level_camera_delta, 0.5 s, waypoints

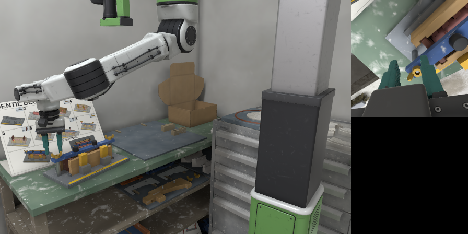R -456 401 986, 0 100 0, 94 0 34, 35. Base. Camera 515, 0 27 96, 100 0 0

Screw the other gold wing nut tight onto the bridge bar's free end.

R516501478500500499501 B500500500
